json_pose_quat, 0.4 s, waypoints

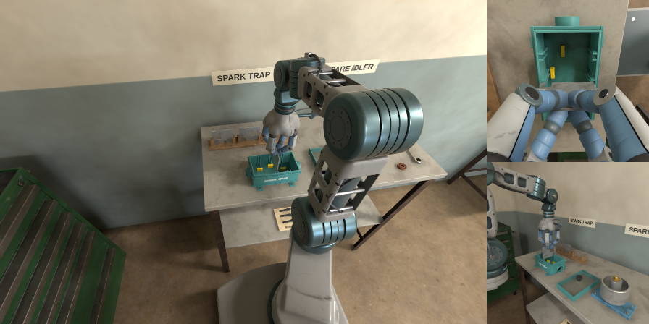R 501 -63 134, -1 3 -100, -67 74 3, 4, tips 0 -11 156, 11 0 157, 0 12 157, -12 0 156. Base. Camera 17 147 650, 65 -13 -75, -20 -98 0
{"arm": {"position": [0.501, -0.063, 0.134], "rotation": [0.000, -0.362, 0.932, 0.017], "gripper": 0.004, "thumb": [0.000, -0.011, 0.156], "index": [0.011, 0.000, 0.157], "middle": [0.000, 0.012, 0.157], "ring": [-0.012, 0.000, 0.156]}, "base": [0.000, 0.000, 0.000]}

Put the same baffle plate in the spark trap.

{"arm": {"position": [0.500, -0.063, 0.101], "rotation": [0.000, -0.361, 0.932, 0.018], "gripper": 0.000, "thumb": [0.000, 0.015, 0.139], "index": [-0.025, 0.000, 0.128], "middle": [0.000, -0.025, 0.127], "ring": [0.023, 0.000, 0.128]}}
